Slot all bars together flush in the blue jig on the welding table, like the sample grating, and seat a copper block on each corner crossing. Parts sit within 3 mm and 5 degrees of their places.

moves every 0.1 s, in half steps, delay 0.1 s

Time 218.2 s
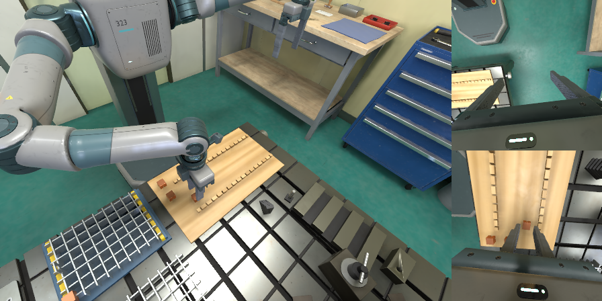C550 R483654331500600500560500420036e398583319 L566594465500600500573500568128e555552545

R498520501
R498510501
hold
hold
hold
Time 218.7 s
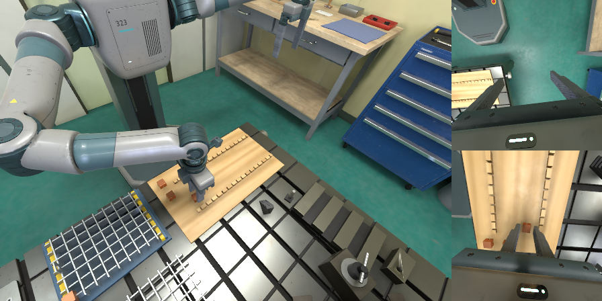C550 R483657331500600500560500420036e398584319 L566594465500600500573500568128e555552546

hold
hold
hold
R495498498
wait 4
R496506502
R496512500
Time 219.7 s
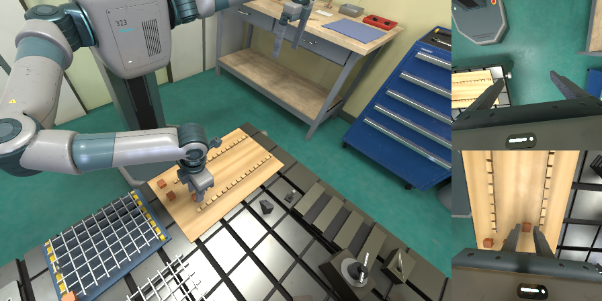C550 R482657331500600500560500420036e398584319 L566594465500600500573500568128e555552545

R496520500
R496520500
hold
R498508501
hold
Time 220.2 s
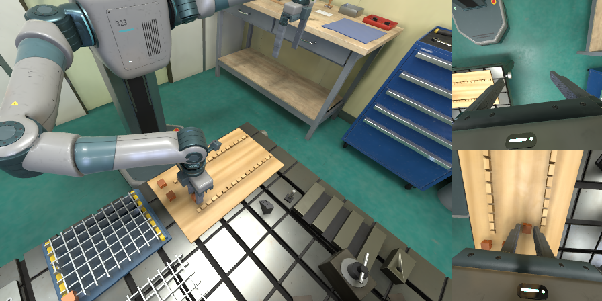C550 R482660331500600500560500420036e398586319 L566594465500600500573500568128e555552545

R498500501500500500464
hold
hold
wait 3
R497488499
R497476499
